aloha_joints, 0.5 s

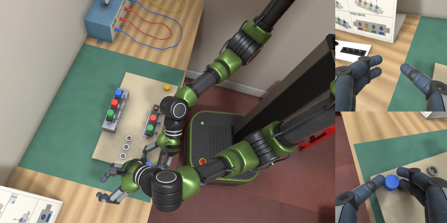R joints -45 21 64 46 -60 37, 501 306 30, 53 57 -63, 83 -50 25, 20, tips 0 -19 145, 12 17 146, -12 19 146. L joints 28 8 101 44 -82 52, 632 406 139, 72 25 -64, 14 -97 -21, 30, tips 0 24 146, 12 -23 146, -12 -23 147. Torso joints 666. Camera 519 484 880, -8 -42 -90, -99 -6 11
[0.482, 0.141, 1.767, 0.763, -1.425, 0.909, 0.24, 0.000, 0.024, 0.146, 0.012, -0.023, 0.146, -0.012, -0.023, 0.147, -0.791, 0.371, 1.124, 0.801, -1.045, 0.652, 0.16, 0.000, -0.019, 0.145, 0.012, 0.017, 0.146, -0.012, 0.019, 0.146, 0.666]

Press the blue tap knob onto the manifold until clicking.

[0.481, 0.141, 1.768, 0.762, -1.425, 0.910, 0.23, 0.000, 0.024, 0.145, 0.012, -0.022, 0.146, -0.012, -0.023, 0.147, -0.731, 0.266, 1.408, 0.765, -1.215, 0.731, 0.03, 0.000, -0.014, 0.143, 0.012, 0.016, 0.145, -0.012, 0.015, 0.145, 0.666]
